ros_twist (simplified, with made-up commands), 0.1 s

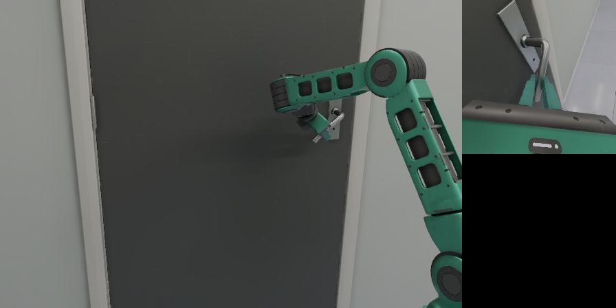R 780 -542 1076, -4 -81 -58, -85 33 -40, 18. Camera 234 914 1496, 51 -80 -31, -84 -54 1

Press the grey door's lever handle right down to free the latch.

twist: {linear: {x: -0.083, y: 0.123, z: 0.012}, angular: {x: 0.17, y: -0.09, z: -0.21}}
gripper: {position: 0.000}
